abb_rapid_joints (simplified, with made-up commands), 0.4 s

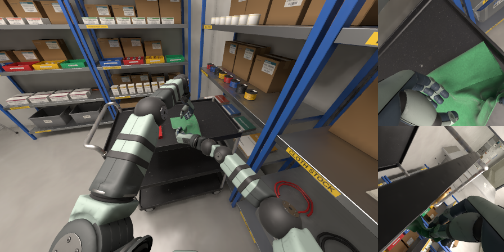R joints 73 -17 103 50 18 -8 153, 539 347 908, 74 66 -13, -68 73 -11, 0, tips 11 38 105, 19 42 105, 1 41 106, -11 39 102. L joints 119 17 1 36 12 -74 -58, 617 378 944, -38 25 -89, -77 44 46, 22, tips 12 -22 104, 18 -56 105, 3 -57 105, -10 -58 103. Torso joints 616. Head 32 39. Camera 128 47 1360, 66 41 -63, 52 -85 0
T_ROB_R: MoveAbsJ [72.8,-17.5,103.0,50.1,17.5,-7.5,153.0], v10, fine, tool0;
T_ROB_R: g_MoveTo 0.0;
T_ROB_R: Set_thumb [11.5,37.6,105.0];
T_ROB_R: Set_index [19.0,42.3,105.5];
T_ROB_R: Set_middle [1.4,41.0,106.3];
T_ROB_R: Set_ring [-10.8,38.5,102.2];
T_ROB_L: MoveAbsJ [119.3,17.2,1.2,36.0,11.9,-73.9,-57.6], v10, fine, tool0;
T_ROB_L: g_MoveTo 22.5;
T_ROB_L: Set_thumb [12.3,-21.8,104.3];
T_ROB_L: Set_index [17.8,-56.5,104.9];
T_ROB_L: Set_middle [3.2,-57.2,105.0];
T_ROB_L: Set_ring [-10.4,-57.7,102.6];
Set_torso [615.8];
Set_head [31.6,39.0];

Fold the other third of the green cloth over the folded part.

T_ROB_R: MoveAbsJ [74.8,-18.9,100.0,50.3,18.7,-4.9,150.6], v40, fine, tool0;
T_ROB_R: Set_thumb [15.0,61.0,95.4];
T_ROB_R: Set_index [15.9,27.9,98.5];
T_ROB_R: Set_middle [3.8,32.1,101.5];
T_ROB_R: Set_ring [-10.8,38.4,102.2];
T_ROB_L: MoveAbsJ [122.2,25.8,8.0,39.1,13.3,-61.7,-53.7], v150, fine, tool0;
T_ROB_L: g_MoveTo 22.6;
T_ROB_L: Set_thumb [12.4,-21.6,104.3];
T_ROB_L: Set_index [18.2,-56.0,104.5];
T_ROB_L: Set_middle [3.2,-57.3,104.9];
T_ROB_L: Set_ring [-10.4,-57.8,102.6];
